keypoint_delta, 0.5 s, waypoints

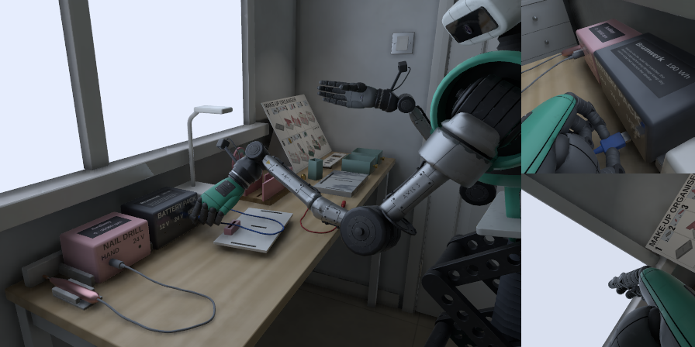R 214 72 1139, -92 -17 -36, -36 -1 93, 96, tips 15 -12 123, 21 106 124, 4 106 125, -13 107 122, -28 104 102. L -149 390 859, -38 90 22, 57 4 82, 5, tips 21 -32 107, 18 -59 108, 7 -45 62, -10 -44 56, -22 -42 51. Base. Camera 417, 0 29 96, 100 1 0

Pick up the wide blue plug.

R500500500 L495501501497499498503499507t498489494i502512493m500500499r500500500l500500500 B500500500
